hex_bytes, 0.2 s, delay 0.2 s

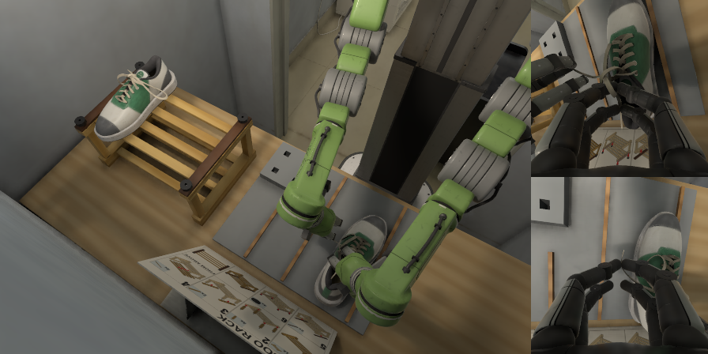R 104 907 364, 26 95 20, 88 -15 -45, 0, tips 18 -4 144, 18 10 144, -18 8 147, -18 -17 146. L 147 894 260, -9 87 48, 54 45 -71, 0, tips 18 2 143, 18 -9 144, -18 -5 142, -18 9 144. Base. Camera 1024, -4 87 49, 100 4 0

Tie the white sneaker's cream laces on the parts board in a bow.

80983F7C27A97DA7FFFFF8008008008008008008008008008008008008778557E08057066E0FFF800800800800800800800800800800800800800800800
